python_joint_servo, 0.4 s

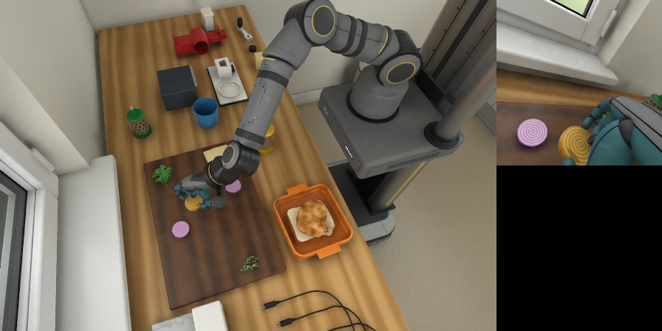R joints 12 57 45 87 83 -49 -55, 621 139 74, 19 23 -95, 77 -64 0, 27, tips 13 12 91, 13 67 91, 5 37 60. Torso joints 521. Base. Camera 584 506 800, -15 -51 -85, -96 29 0
arm.servo_j([0.214, 1.000, 0.793, 1.515, 1.444, -0.863, -0.961])
arm.gripper.move(0.027)
arm.move_thumb(0.013, 0.012, 0.091)
arm.move_index(0.013, 0.067, 0.091)
arm.move_middle(0.005, 0.037, 0.060)
torso.move(0.521)
base.move(0.000, 0.000, 0.000)

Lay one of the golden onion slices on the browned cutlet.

arm.servo_j([0.221, 0.803, 0.875, 1.919, 1.376, -0.902, -0.698])
arm.gripper.move(0.025)
arm.move_thumb(0.013, 0.014, 0.090)
arm.move_index(0.013, 0.066, 0.091)
